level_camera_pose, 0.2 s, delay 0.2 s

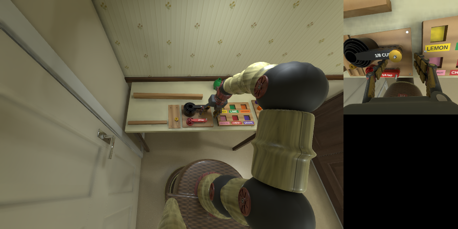R 241 817 431, -13 99 0, 99 13 -5, 83. Camera 865, 0 89 46, 100 0 0
R560704358487599500599513495083

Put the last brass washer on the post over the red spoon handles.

R561708360487599499599513495083
